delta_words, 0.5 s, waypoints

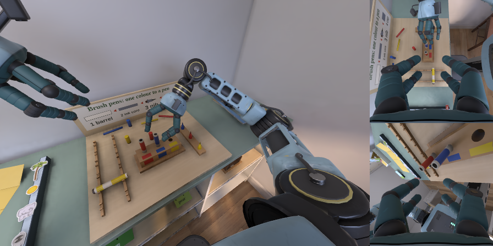R -90 296 291, -54 68 -49, 82 56 -13, 44, tips 19 -30 131, 19 30 131, -19 29 131, -19 -30 131. L -217 134 217, 49 82 29, 51 0 -86, 39, tips 19 28 131, 19 -28 131, -19 -28 131, -19 28 131. Base. Camera 470, 0 67 75, 100 0 0

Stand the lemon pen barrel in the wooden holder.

R left 57 up 4 near 64 tipaway 34 ccw 36 tipleft 23 open 1t500500500i500500500m500500500r500500500 L left 1 tipaway 1 tipright 1t500500500i500500500m500500500r500500500 B500500500
